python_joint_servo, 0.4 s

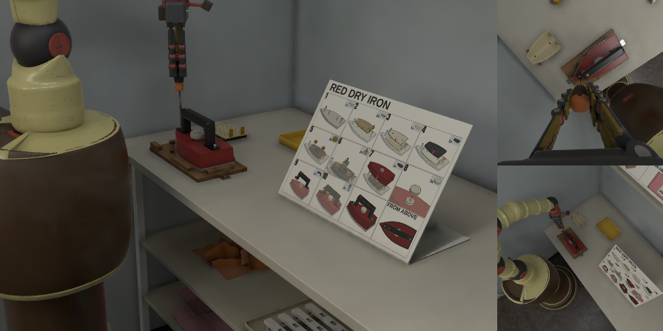R joints -11 -5 32 109 0 44 -126, 462 85 243, 0 0 -100, -68 -73 0, 30. Torso joints 252. Base. Camera -667 -1412 701, 63 68 -37, 74 -68 1
arm.servo_j([-0.194, -0.089, 0.551, 1.903, -0.003, 0.773, -2.192])
arm.gripper.move(0.030)
torso.move(0.252)
base.move(0.000, 0.000, 0.000)

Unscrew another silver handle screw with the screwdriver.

arm.servo_j([-0.194, -0.082, 0.550, 1.893, -0.002, 0.776, -1.248])
arm.gripper.move(0.022)
